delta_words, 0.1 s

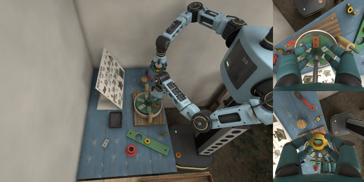R 169 738 766, 0 100 0, 96 0 -28, 29, tips 19 -23 130, 19 22 129, -19 22 129, -19 -24 130. L 155 832 560, -1 100 -1, -44 -1 -90, 34, tips 19 25 131, 19 -25 131, -19 -25 131, -19 25 131. Base. Camera 959, 2 79 61, 100 -2 0

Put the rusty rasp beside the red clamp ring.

R up 1 near 1 close 15t499517495i501468484m501469485r501533484 L right 5 down 43 away 9 tipaway 0 open 1t500500500i500499501m500500501r500501501 B500500500
